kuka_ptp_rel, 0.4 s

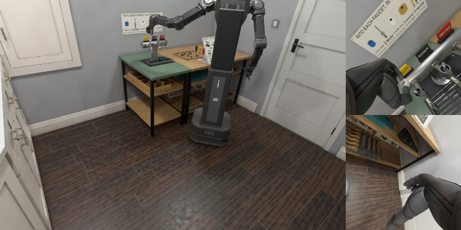R joints -40 14 -1 83 -1 -11 2, 163 -300 722, -7 -18 -98, 99 13 -10, 81, tips 13 -10 103, 18 89 104, 3 90 105, -11 90 102, -24 88 86. L joints -46 43 73 72 67 -57 -19, 124 771 1061, 2 1 -100, -70 -72 -2, 8, tips 15 -24 90, 15 -53 92, 5 -37 57, -9 -35 50, -18 -34 46. Torso joints 924. Base. Camera -1979 40 1515, 82 17 -55, 24 -97 5

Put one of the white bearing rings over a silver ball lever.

L: PTP_REL {A1 2.08, A2 0.33, A3 -1.84, A4 -3.66, A5 0.87, A6 1.74, A7 -3.34}
L: GRIP(5.0)
